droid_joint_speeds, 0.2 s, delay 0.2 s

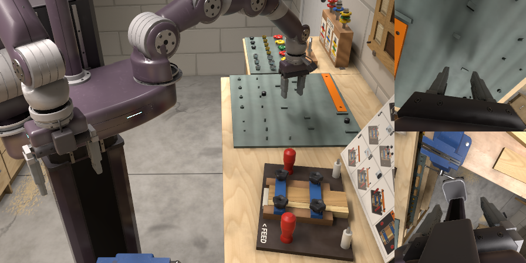R joints -11 -12 36 115 0 41 11, 320 -138 1162, 0 0 -100, 0 -100 0, 94. L joints 93 70 15 47 0 48 71, 32 727 939, 0 0 -100, -28 -96 0, 52. Torso joints 858. Base. Camera 957 -245 1630, -72 44 -54, 55 84 -4

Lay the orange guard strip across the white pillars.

[0.00, -0.01, 0.00, 0.01, 0.00, 0.00, 0.00, 0.00, 0.01, -0.01, 0.01, 0.01, 0.00, -0.01, -0.01, 0.44, 0.000, -0.121, 0.112, -0.20]
